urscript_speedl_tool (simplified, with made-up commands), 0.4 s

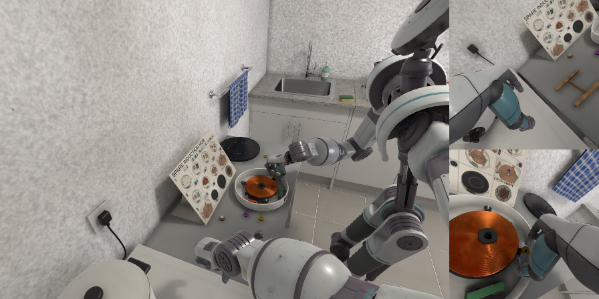R 233 871 1010, 0 100 0, -55 -1 83, 15, tips 24 33 133, 26 82 135, 9 55 89. L -67 748 432, -1 100 0, 77 1 -63, 50, tips 21 -10 153, 21 -106 155, 8 -54 93. Base. Camera 1702, -2 56 83, 100 4 0

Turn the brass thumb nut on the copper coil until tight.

right: speedl(in_tool([0.006, 0.001, 0.003, 0.01, 0.00, -1.89]), a=5)
right: rq_move(223)
right: set_thumb([0.000, 0.000, 0.000])
right: set_index([0.000, 0.000, 0.000])
right: set_middle([0.000, -0.001, 0.003])
left: speedl(in_tool([0.000, 0.000, 0.000, 0.00, 0.00, 0.00]), a=5)
left: rq_move(149)
left: set_thumb([0.000, 0.000, 0.000])
left: set_index([0.000, 0.000, 0.000])
left: set_middle([0.000, 0.000, 0.000])
set_base([0.000, 0.000, 0.000])
